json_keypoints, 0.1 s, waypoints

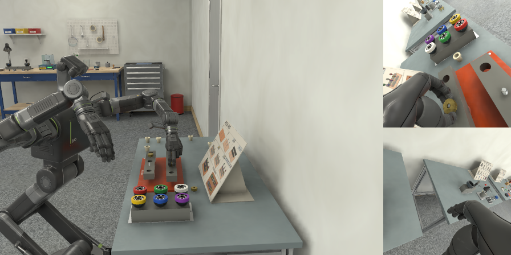R 474 -431 321, 0 0 -100, 88 -47 0, 96, tips 15 -12 123, 21 106 124, 4 106 125, -13 107 122, -28 104 102. L 525 108 93, 0 1 -100, -46 89 1, 21, tips 14 -29 125, 24 -65 126, 6 -65 125, -10 -43 56, -22 -42 51. Base. Camera 1073 -1407 706, -27 93 -26, 96 28 -1
{"right": {"points": [474.1, -431.1, 440.8, 422.6, -403.3, 321.0, 524.9, -458.0, 320.5], "thumb": [15.0, -12.0, 123.1], "index": [21.1, 105.6, 124.2], "middle": [4.0, 106.3, 125.3], "ring": [-12.5, 106.7, 121.6], "little": [-28.1, 104.4, 102.2]}, "left": {"points": [526.0, 106.7, 213.0, 515.8, 126.1, 93.2, 535.0, 89.4, 92.8], "thumb": [14.2, -28.6, 124.5], "index": [24.1, -64.9, 125.6], "middle": [5.8, -65.1, 124.9], "ring": [-9.7, -42.7, 55.9], "little": [-21.8, -41.6, 51.0]}, "base": [0.0, 0.0, 0.000]}

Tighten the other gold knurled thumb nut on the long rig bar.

{"right": {"points": [473.9, -431.0, 440.7, 422.7, -404.5, 320.6, 525.5, -458.1, 320.8]}, "left": {"points": [526.3, 105.9, 213.8, 527.9, 119.6, 93.9, 524.4, 93.4, 93.7], "thumb": [15.4, -46.4, 119.6], "index": [22.2, -56.9, 122.6], "middle": [5.8, -58.1, 121.9], "ring": [-9.7, -42.8, 55.8], "little": [-21.4, -41.4, 51.4]}, "base": [-0.1, -0.3, 0.000]}
